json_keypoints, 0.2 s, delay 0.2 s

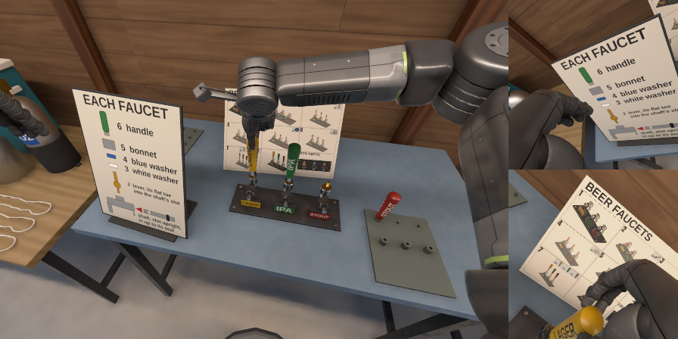R 520 -81 264, 1 3 -100, 97 -25 0, 24, tips 13 27 124, 25 66 125, 6 67 125, -10 43 56, -22 42 51. L 341 271 423, 0 0 -100, -100 0 0, 96, tips 15 12 123, 21 -106 124, 4 -106 125, -13 -107 122, -28 -104 102. Base. Head -9 45. Camera 71 -12 620, 69 -11 -71, -16 -99 0
{"right": {"points": [518.6, -83.9, 383.7, 498.6, -75.3, 263.7, 541.2, -86.3, 263.9], "thumb": [13.4, 27.4, 124.0], "index": [24.9, 65.6, 125.4], "middle": [5.9, 67.3, 125.0], "ring": [-9.9, 42.7, 55.6], "little": [-21.8, 41.7, 50.7]}, "left": {"points": [341.3, 271.3, 542.9, 283.3, 270.8, 422.9, 399.3, 270.9, 422.9], "thumb": [15.1, 12.0, 123.1], "index": [21.1, -105.7, 124.2], "middle": [4.0, -106.2, 125.3], "ring": [-12.5, -106.9, 121.5], "little": [-28.1, -104.4, 102.2]}, "base": [0.0, 0.0, 0.000], "head": [-0.163, 0.794]}

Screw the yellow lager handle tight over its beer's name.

{"right": {"points": [519.6, -83.4, 381.5, 496.0, -81.4, 261.4, 544.1, -81.9, 261.6], "thumb": [12.9, 25.2, 124.1], "index": [24.9, 68.3, 125.4], "middle": [5.9, 70.0, 125.2], "ring": [-10.0, 42.9, 55.3], "little": [-21.1, 40.9, 51.4]}, "left": {"points": [342.0, 271.3, 542.8, 284.0, 270.8, 422.8, 400.0, 271.0, 422.8]}}
